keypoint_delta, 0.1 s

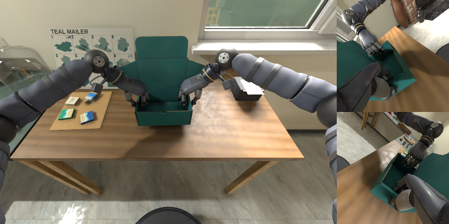R 86 429 414, 0 100 0, -100 0 -5, 4, tips 15 37 124, 21 56 126, 3 56 125, -12 56 122, -28 55 110. L -122 430 407, 0 100 0, -100 0 -4, 4, tips 15 -36 124, 18 -54 125, 5 -55 125, -13 -55 122, -29 -54 110. Base. Head 0 49. Camera 1300, 0 75 66, 100 0 0

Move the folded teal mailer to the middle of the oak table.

R500499499496501499504501500t505533483i499483493m501492496r500494497l501498499 L499499499506501501497501501t505466483i502517492m500508496r501504498l503505498 B543500502
